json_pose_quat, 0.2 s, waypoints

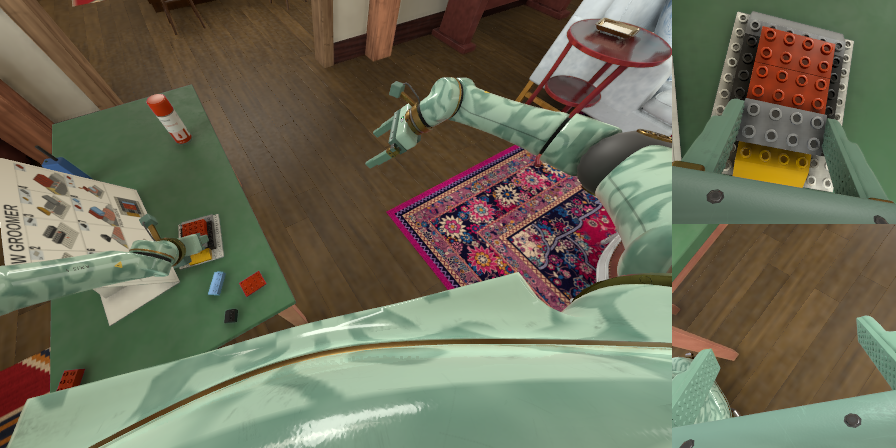R 567 -235 224, 30 57 -76, 89 -46 0, 110. L 488 327 56, 58 6 -81, 10 -100 0, 62. Base. Camera 113 -15 686, 47 -11 -88, -23 -97 0
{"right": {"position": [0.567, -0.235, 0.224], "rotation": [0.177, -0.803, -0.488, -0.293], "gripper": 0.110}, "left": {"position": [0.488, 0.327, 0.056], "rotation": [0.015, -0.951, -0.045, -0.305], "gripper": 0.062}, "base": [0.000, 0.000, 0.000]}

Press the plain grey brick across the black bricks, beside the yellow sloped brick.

{"left": {"position": [0.489, 0.326, 0.050], "rotation": [0.018, -0.951, -0.044, -0.307], "gripper": 0.052}}
